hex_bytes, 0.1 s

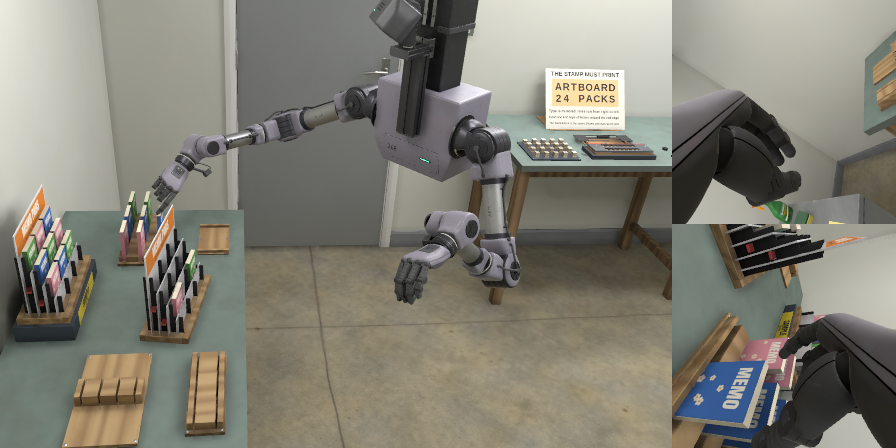R -503 1047 1896, -63 77 -11, 6 -9 -99, 57, tips 15 -3 124, 25 95 126, 5 43 74, -11 40 66, -27 38 60. L 218 896 1243, -22 80 -55, 74 51 45, 14, tips 15 -32 124, 22 -62 125, 5 -61 125, -12 -62 122, -31 -63 110. Base. Camera 1189, 3 50 87, 100 -6 0

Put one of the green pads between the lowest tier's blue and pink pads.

800800800800800800678800800800800800800800800800800800800800800800800800800800800800D8E800800800800800800800800800800800800800800800800800800
